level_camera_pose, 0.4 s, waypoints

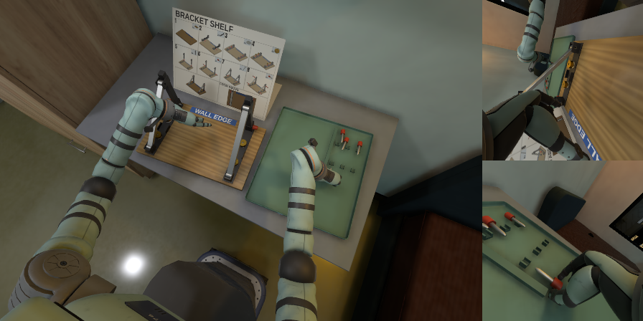R 255 816 257, 9 98 18, 89 0 -46, 11, tips 13 23 104, 13 56 105, 5 37 62. L -196 732 455, 20 86 47, -93 1 37, 61, tips 12 10 103, 13 -89 104, 5 -36 63. Base. Camera 833, -5 92 38, 100 5 0
R564704314509598518589500454011t500500500i500500500m500500500 L451683364520586547407501537061t500500500i500500500m500500500 B500500500

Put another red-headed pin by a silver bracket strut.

R564704314509598518589500454002t500506500i500493500 L451683364520586547407501538060i499500500
